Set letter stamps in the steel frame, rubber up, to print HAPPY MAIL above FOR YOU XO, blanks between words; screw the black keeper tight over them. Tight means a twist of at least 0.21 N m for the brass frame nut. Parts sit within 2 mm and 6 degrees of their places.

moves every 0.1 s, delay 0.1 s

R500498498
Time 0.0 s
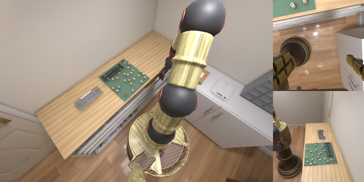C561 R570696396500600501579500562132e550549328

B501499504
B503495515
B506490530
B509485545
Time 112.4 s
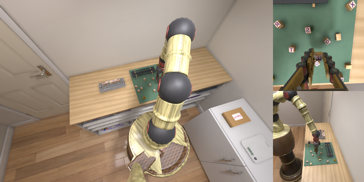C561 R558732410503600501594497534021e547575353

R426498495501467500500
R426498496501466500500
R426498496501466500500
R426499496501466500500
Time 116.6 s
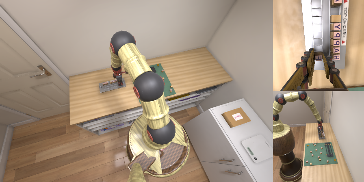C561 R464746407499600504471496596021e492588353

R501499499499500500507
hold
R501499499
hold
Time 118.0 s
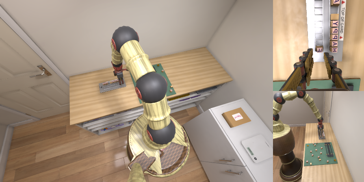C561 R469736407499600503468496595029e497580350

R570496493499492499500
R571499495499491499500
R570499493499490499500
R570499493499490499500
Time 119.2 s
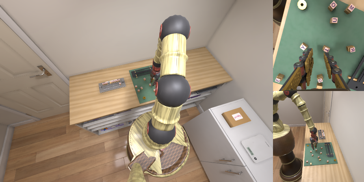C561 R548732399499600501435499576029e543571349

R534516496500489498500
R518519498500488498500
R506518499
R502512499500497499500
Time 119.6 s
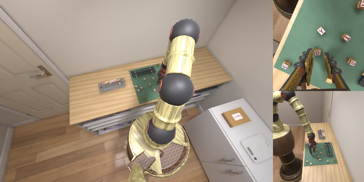C561 R563738398499600500424499566029e552576351

R500505498
hold
hold
hold
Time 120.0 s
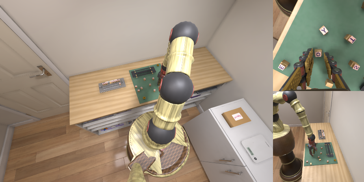C561 R564742398500600500423500563029e553578352

R500499499
hold
hold
hold
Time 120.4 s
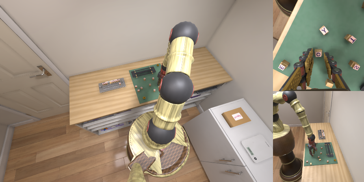C561 R564742398500600500423500564029e553579353

R499499498
hold
hold
R500498499
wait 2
R500500498
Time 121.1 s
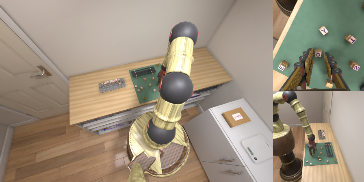C561 R564742398500600500423500564029e553579353

R500503498
R500506498
R500508498
R500508498
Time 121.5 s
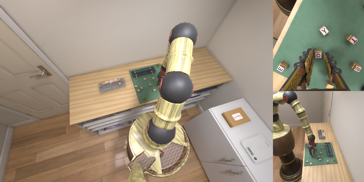C561 R564744398500600500423500564029e553580354

R500507498500500500489
R500504499
hold
hold
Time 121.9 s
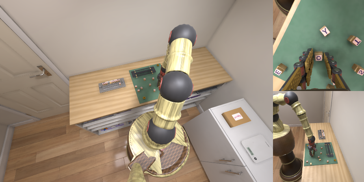C561 R564747397500600500423500564029e554583355

hold
hold
hold
hold
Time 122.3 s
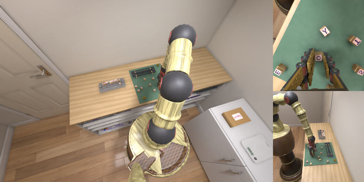C561 R564747398500600500423500564021e554583355

R500499499500500500495
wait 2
R500489499
R498478499500501500500
R489465500501503500500
R476462499501504500500
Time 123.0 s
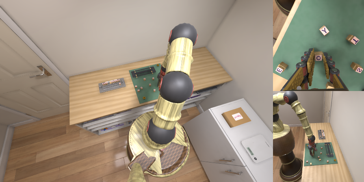C561 R564744398500600500423500564021e553580353

R457470501501505501500
R440483503500505501500
R431494504500505502500
R429498505501506502500
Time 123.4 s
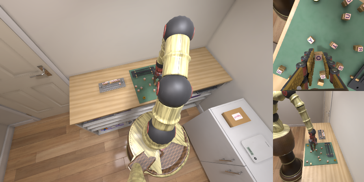C561 R548733399500600502427499569021e542571349

R430499503501508502500
R430499503502510502500
R429498503502511503500
R429498503502511503500
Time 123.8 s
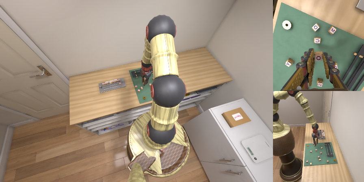C561 R521732401499600503435497576021e526571349

R429499504502511502500
R429499504502512502500
R429499505502512502500
R431499503502512502500
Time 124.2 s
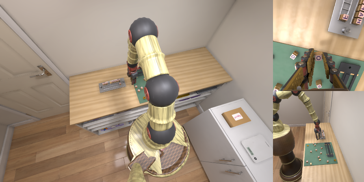C561 R493732403498600506448494585021e510573348

R437501503502511502500
R446503503502511502500
R460508502501512502500
R473512501501512501500
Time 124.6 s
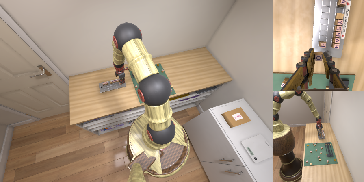C561 R468733405498600508462491592021e497577347

R486512501
R494509500501503501500
R500505500
R501501499
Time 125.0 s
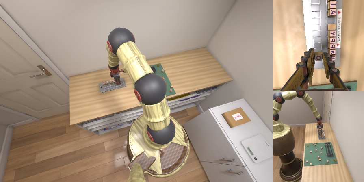C561 R460738405498600509472491596021e492581348

hold
hold
hold
hold
hold
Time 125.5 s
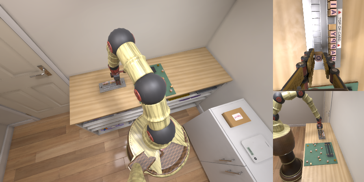C561 R460739405498600510473490596021e491582348

R502498500
hold
hold
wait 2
R501500499
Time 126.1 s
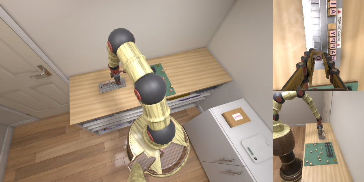C561 R460738405498600510473490596021e491582348

R501501499
R501503499500499500500
R500504499
R501505499
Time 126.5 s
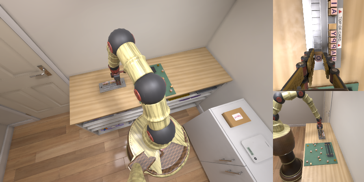C561 R460740405498600509472490595021e491583348

R501505499
R501504499
R501504499
R501504499
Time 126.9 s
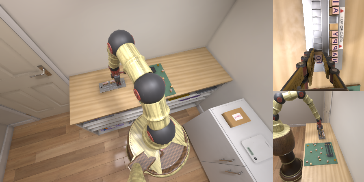C561 R460742405498600509472490595021e491584349

R501505499
R501505499
R500504500
R500503500498500500500
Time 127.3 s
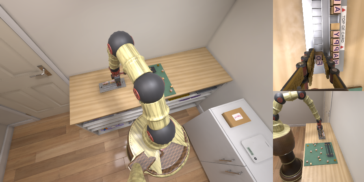C561 R460745405498600510472490595021e490586350

R500502500497500500500
R501501500496500499500
R501500500496500499500
R501500500
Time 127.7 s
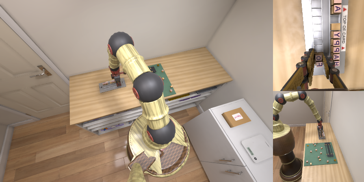C561 R460746405498600505472495596021e490588352

R501500500499500500510
R501500499500500500507
hold
hold
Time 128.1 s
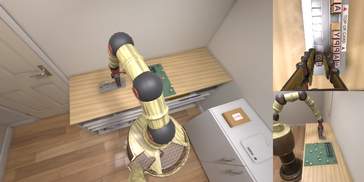C561 R460746406499600503472497596021e490589353

hold
hold
hold
hold
hold
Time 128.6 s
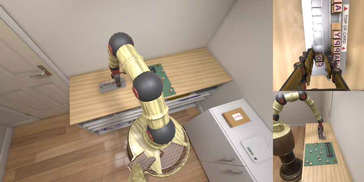C561 R460747406499600503472497596029e490589353

R500489500
R502479500
R509467502500498500500
R522464503499495500500
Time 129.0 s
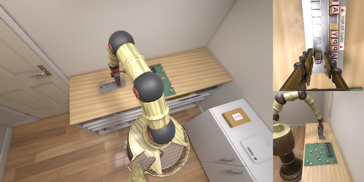C561 R461742406499600503472496596029e491587351

R540471509499491500500
R557484514499489499500
R566495516499487499500
R568498517499486499500
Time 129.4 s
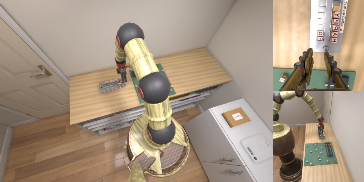C561 R477732410499600502460497591029e500578351

R567499516499486499500
R567499515500485499500
R566499515500485499500
R564500514500485499500
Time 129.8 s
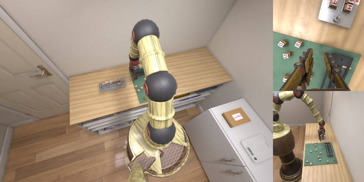C561 R504732416498600501442498581029e515578355

R556504513500486499500
R547510511500487499500
R530516507500489498500
R515519503500490498500
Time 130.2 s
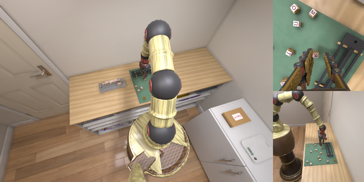C561 R525735422498600500428499569029e528580359

R504516499
R501511499
R500504498
hold
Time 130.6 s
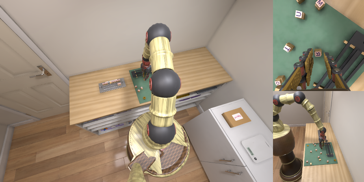C561 R527742422500600500423500564029e530586362

hold
hold
hold
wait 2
R499498498
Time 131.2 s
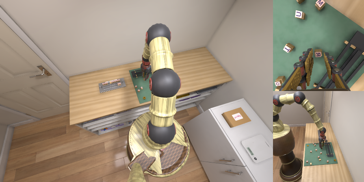C561 R527742422500600500423500564029e530586362

hold
hold
hold
R500500499
R500502498500499500500
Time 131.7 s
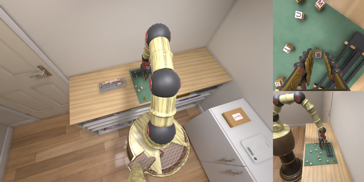C561 R527742422500600500423500564029e530586362

R500505498
R500507498
R500508499
R500508499500500500489
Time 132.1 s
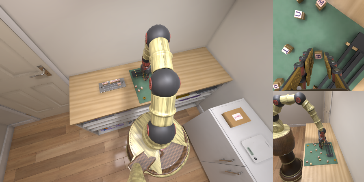C561 R527745422500600500423500563029e530588363

R500505499
R500503499
hold
hold
